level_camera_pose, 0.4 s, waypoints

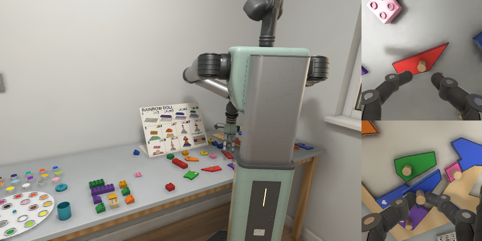R 538 536 1549, -2 100 6, -28 -6 96, 8, tips 0 -15 144, 23 86 142, 0 10 147, -23 83 143. L 302 550 1263, -2 100 -7, 22 7 97, 24, tips 0 22 145, 23 -102 129, 0 -20 147, -23 -102 130. Base. Camera 608, 1 30 95, 100 -3 0
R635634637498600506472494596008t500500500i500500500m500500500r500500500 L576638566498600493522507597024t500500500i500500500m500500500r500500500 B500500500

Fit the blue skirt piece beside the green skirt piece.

R635640638499600506474494596000t500505498i500505497m500491497r500501500
